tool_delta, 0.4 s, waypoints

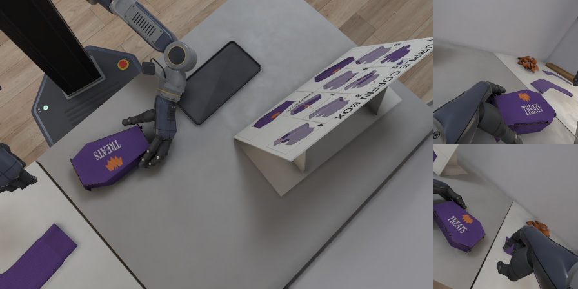R -407 770 146, 0 100 0, 68 0 -74, 15, tips 15 26 124, 15 68 126, 7 43 74, -10 40 66, -22 39 60. L -202 877 239, -78 50 -38, -44 0 90, 96, tips 15 13 123, 22 -106 124, 4 -106 125, -13 -107 122, -27 -102 104. Base. Camera 916, 0 97 26, 100 0 0

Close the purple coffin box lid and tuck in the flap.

R500500500500500500501t500500500i500500500m500500500r500500500l501501500 L518523406499463501500t500500501i500500500m500500500r500500500l500498499 B500500500
